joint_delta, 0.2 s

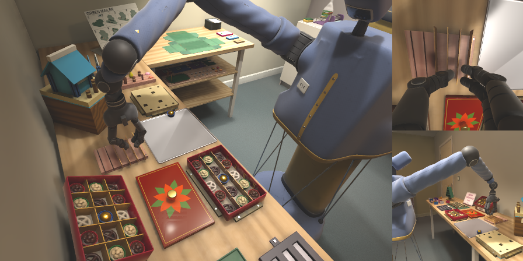R joints 118 12 -126 79 -70 37 -40, 869 -58 73, -10 -1 -100, -97 -22 10, 13, tips 0 -19 177, 15 17 178, -15 17 178. Torso joints 498. Base. Camera 855 598 674, -26 -71 -65, -95 31 5

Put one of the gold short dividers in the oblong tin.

R479479486417494508446499t500499500i500501500m500499500 T501 B500500500
